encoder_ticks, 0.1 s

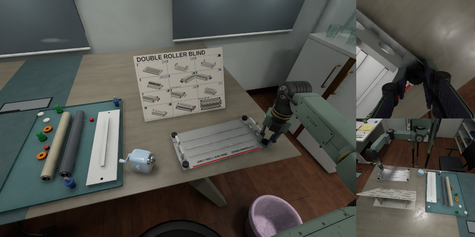R joints 79 91 -91 85 -89 89 36, 689 -347 782, 0 0 -100, -50 -87 0, 23. Torso joints 613. Base. Head 2 45. Camera 238 2 1345, 71 2 -70, 3 -100 0
2951,3080,1010,3015,1034,3059,2454,23,613,0,0,2048,2068,2557

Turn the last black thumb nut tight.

2952,3081,1009,3016,1035,3058,2176,36,613,0,0,2048,2070,2557
